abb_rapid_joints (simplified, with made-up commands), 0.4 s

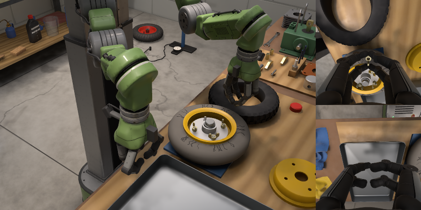R joints 38 -6 62 59 115 154 -12, 427 -464 978, 1 0 -100, 1 100 0, 0, tips 0 0 147, 18 11 108, -18 11 108, -18 -11 108. L joints -30 20 17 79 68 -157 -96, 494 -43 940, -1 0 -100, 97 -23 -1, 0, tips 19 7 146, 18 -8 146, -18 -6 146, -18 7 146. Torso joints 777. Base. Camera 770 -876 1566, -45 65 -61, 82 57 0
T_ROB_R: MoveAbsJ [37.9,-5.9,62.4,58.8,115.4,153.8,-12.3], v10, fine, tool0;
T_ROB_R: g_MoveTo 0.0;
T_ROB_R: Set_thumb [0.4,-0.1,146.5];
T_ROB_R: Set_index [18.4,11.0,108.0];
T_ROB_R: Set_middle [-18.4,11.4,108.0];
T_ROB_R: Set_ring [-18.4,-11.4,108.1];
T_ROB_L: MoveAbsJ [-30.0,20.0,17.0,78.7,68.1,-156.9,-95.6], v10, fine, tool0;
T_ROB_L: g_MoveTo 0.0;
T_ROB_L: Set_thumb [18.5,6.6,146.0];
T_ROB_L: Set_index [18.4,-7.6,145.9];
T_ROB_L: Set_middle [-18.4,-6.4,145.9];
T_ROB_L: Set_ring [-18.4,6.7,145.9];
Set_torso [776.5];
Set_base [0.0,0.0,0.0];

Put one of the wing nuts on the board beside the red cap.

T_ROB_R: MoveAbsJ [37.9,-6.0,62.5,58.8,115.4,153.8,-12.4], v10, fine, tool0;
T_ROB_R: Set_thumb [0.5,-0.1,146.5];
T_ROB_R: Set_index [18.4,11.2,108.2];
T_ROB_R: Set_middle [-18.4,11.6,108.8];
T_ROB_R: Set_ring [-18.4,-11.6,108.4];
T_ROB_L: MoveAbsJ [-17.0,29.2,8.1,74.0,57.2,-144.4,-112.3], v300, fine, tool0;
T_ROB_L: Set_thumb [18.5,-3.4,141.0];
T_ROB_L: Set_index [18.4,8.5,138.9];
T_ROB_L: Set_middle [-18.4,8.7,138.9];
T_ROB_L: Set_ring [-18.4,-7.3,138.8];
Set_base [0.0,0.1,0.0];
